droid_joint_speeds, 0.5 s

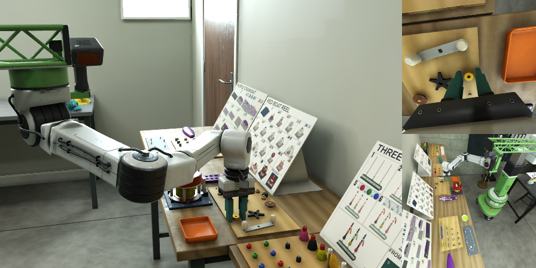R joints 64 81 -94 110 80 -90 -42, 824 -150 23, 0 0 -100, -100 5 0, 30. Torso joints 319. Base. Camera 372 -1070 564, 34 90 -27, 94 -35 -1

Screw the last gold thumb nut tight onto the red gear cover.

[0.00, 0.00, 0.00, 0.00, 0.00, 0.00, 0.00, 1.00, 0.000, 0.000, 0.000, 0.000]
